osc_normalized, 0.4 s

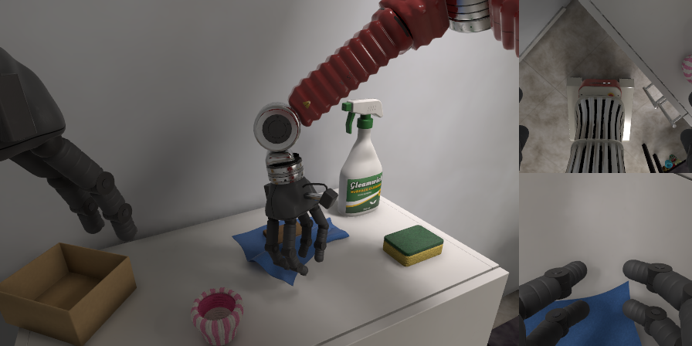R 449 -391 47, -20 8 -98, 38 93 0, 28, tips 18 -22 147, 18 22 147, -18 22 146, -18 -22 146. L 543 -27 276, 0 0 -100, 0 -100 0, 126, tips 18 74 147, 18 -74 147, -18 -74 147, -18 74 147. Camera 322 81 427, 36 -84 -40, -93 -37 -5

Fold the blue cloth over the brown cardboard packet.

[0.021, -0.020, -0.157, 0.000, 0.000, 0.000, 0.56, 0.000, 0.000, 0.000, 0.000, 0.000, 0.000, 0.000, 0.000, 0.000, 0.000, 0.000, 0.000, 0.000, 0.000, 0.000, 0.000, 0.000, 0.000, -1.00, 0.000, 0.000, 0.000, 0.000, 0.000, 0.000, 0.000, 0.000, 0.000, 0.000, 0.000, 0.000]
